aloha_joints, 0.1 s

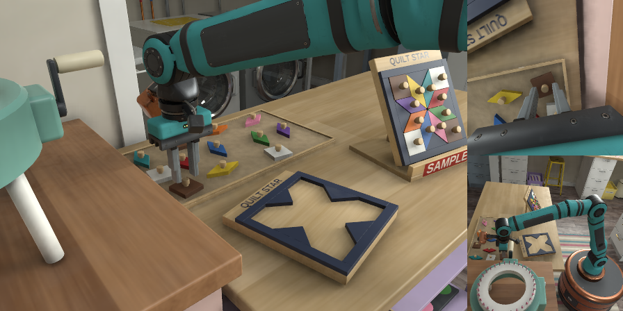R joints -21 20 86 0 74 10, 800 281 50, 0 0 -100, -19 98 0, 29. Base. Camera 185 498 418, 78 -41 -46, -48 -88 -3
[-0.362, 0.351, 1.500, 0.003, 1.283, 0.175, 0.26, 0.000, 0.000, 0.000]

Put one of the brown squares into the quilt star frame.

[-0.360, 0.362, 1.513, -0.001, 1.268, 0.174, 0.26, 0.000, 0.000, 0.000]
